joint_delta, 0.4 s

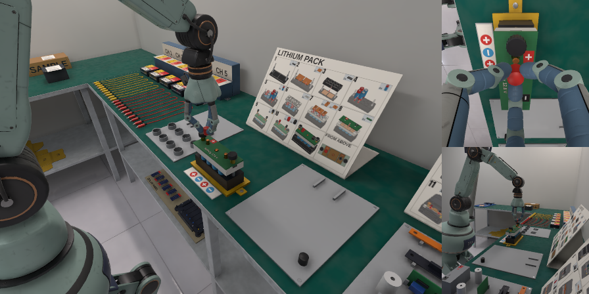R joints -4 6 111 -1 53 37, 403 30 135, 0 0 -100, 85 -52 0, 13, tips 0 -13 146, 12 7 146, -14 8 146. Torso joints 178. Base. Camera 73 -491 490, 48 67 -57, 79 -62 -5

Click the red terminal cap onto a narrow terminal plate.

R500503502500495500488t500510495i486493492m513493493 B500500500
